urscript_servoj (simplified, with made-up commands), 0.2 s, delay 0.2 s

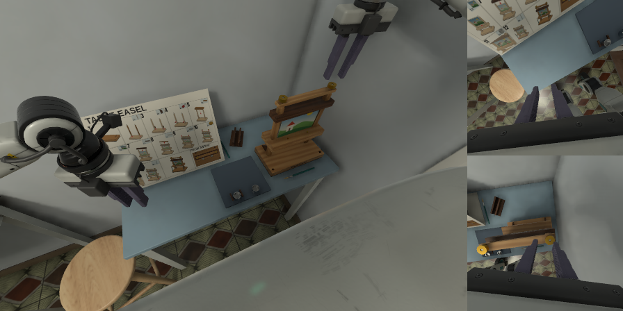R joints 109 62 -98 64 -87 100 18, 507 -524 1072, 4 -3 -100, -28 -96 2, 36. L joints 75 37 -78 113 -100 97 52, 401 130 927, 0 0 -100, -38 -92 0, 30. Torso joints 392. Base. Head -23 53. Camera 139 -29 1353, 56 -24 -80, -39 -92 0
right: servoj([1.9059, 1.0848, -1.7127, 1.1185, -1.5269, 1.7424, 0.3095])
right: rq_move(184)
left: servoj([1.3100, 0.6418, -1.3687, 1.9735, -1.7468, 1.6931, 0.9067])
left: rq_move(195)
set_torso([0.392])
set_base([0.000, 0.000, 0.0000])
set_head([-0.3995, 0.9195])

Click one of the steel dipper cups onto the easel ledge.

right: servoj([1.9458, 1.1528, -1.6623, 1.4802, -1.5391, 1.7373, 0.3244])
set_base([0.000, 0.000, -0.0001])
